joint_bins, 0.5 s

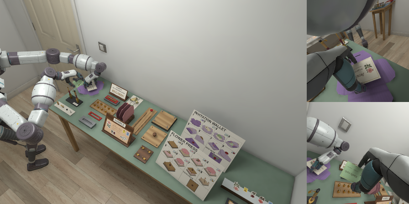R joints 104 68 -60 135 48 -76 57, 663 -230 312, 33 0 -94, 93 14 33, 43, tips 21 14 153, 21 101 155, 8 54 88. L joints 110 3 -90 43 106 -114 -126, 785 -4 44, -3 17 -98, 99 12 -1, 58, tips 21 -4 153, 21 -111 154, 9 -54 88. Torso joints 405. Base. Camera 576 -1624 1466, 34 59 -73, 89 -46 4

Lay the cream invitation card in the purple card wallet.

128 128 128 128 128 128 128 85 128 128 128 128 128 128 128 128 128 127 123 125 121 125 126 127 94 128 128 128 128 128 128 128 128 128 128 128 128 128
